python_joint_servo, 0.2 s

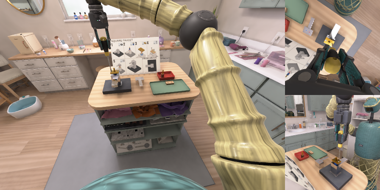R joints 118 2 90 62 114 105 -136, 766 159 302, -1 0 -100, -32 95 0, 30. Torso joints 504. Base. Camera 132 -34 463, 76 -2 -65, -4 -100 -2
arm.servo_j([2.057, 0.041, 1.578, 1.086, 1.995, 1.836, -2.367])
arm.gripper.move(0.030)
torso.move(0.504)
base.move(0.000, 0.000, 0.000)

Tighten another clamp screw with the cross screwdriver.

arm.servo_j([2.055, 0.046, 1.571, 1.099, 1.995, 1.822, -2.255])
arm.gripper.move(0.021)
torso.move(0.503)
